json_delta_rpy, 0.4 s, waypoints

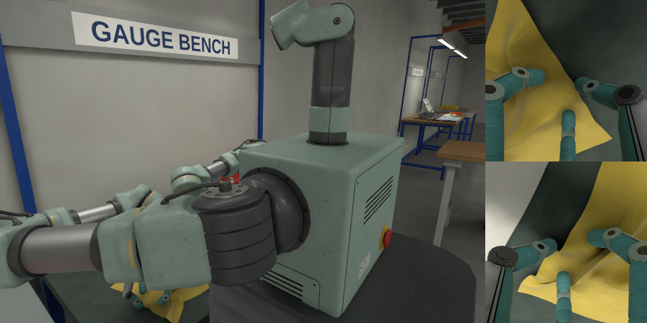R 420 -33 876, 0 -7 -100, 3 100 -7, 46, tips 0 -20 147, 33 15 145, -33 15 146. L 382 154 876, 0 6 -100, -11 99 6, 45, tips 0 20 147, 33 -16 146, -33 -15 146. Base. Camera -167 452 1372, 62 -74 -26, -77 -64 0

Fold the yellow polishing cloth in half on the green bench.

{"right": {"position": {"x": -0.4, "y": 4.8, "z": -3.3}, "rotation": {"roll": -0.1, "pitch": 0.1, "yaw": 0.0}, "grip": 0.30, "thumb": {"thumb_x": 0.0, "thumb_y": 8.0, "thumb_z": 0.0}, "index": {"index_x": -0.7, "index_y": 3.8, "index_z": 0.7}, "middle": {"middle_x": 0.8, "middle_y": 3.4, "middle_z": 0.6}}, "left": {"position": {"x": 0.8, "y": -4.2, "z": -2.3}, "rotation": {"roll": 0.0, "pitch": 0.2, "yaw": -0.1}, "grip": 0.30, "thumb": {"thumb_x": 0.0, "thumb_y": -8.1, "thumb_z": 0.0}, "index": {"index_x": -0.1, "index_y": -3.5, "index_z": 0.6}, "middle": {"middle_x": 0.8, "middle_y": -3.7, "middle_z": 0.6}}, "base": {"forward": 0.0, "left": -0.1, "turn_left": 0.0}}
